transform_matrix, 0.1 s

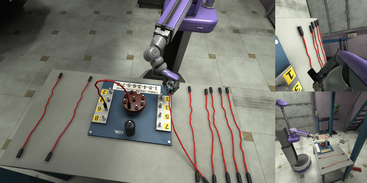R 591 -49 108, 60 9 -80, -10 99 4, 8, tips 16 34 122, 20 59 122, 6 54 123, -8 29 64, -17 31 56. Base. Camera 1114 -183 823, -57 -5 -82, -12 99 2
matrix: -0.794 -0.103 0.599 0.591 -0.059 0.994 0.093 -0.049 -0.605 0.039 -0.796 0.108; gripper: 0.008; thumb: 0.016 0.034 0.122; index: 0.020 0.059 0.122; middle: 0.006 0.054 0.123; ring: -0.008 0.029 0.064; little: -0.017 0.031 0.056
base: 0.000 0.000 0.000

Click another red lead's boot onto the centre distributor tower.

matrix: -0.657 -0.054 0.752 0.610 -0.007 0.998 0.066 -0.087 -0.754 0.038 -0.656 0.124; gripper: 0.000; thumb: 0.021 0.072 0.101; index: 0.020 0.040 0.115; middle: 0.004 0.036 0.112; ring: -0.008 0.029 0.063
